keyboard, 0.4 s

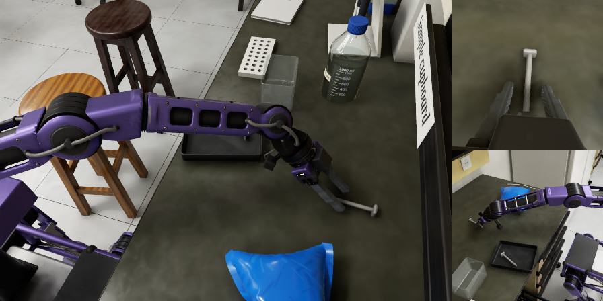R 221 645 375, 64 71 -29, -41 -1 -91, 40. Camera 666, -4 78 62, 100 5 0

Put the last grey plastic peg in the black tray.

> d2 f2 s1
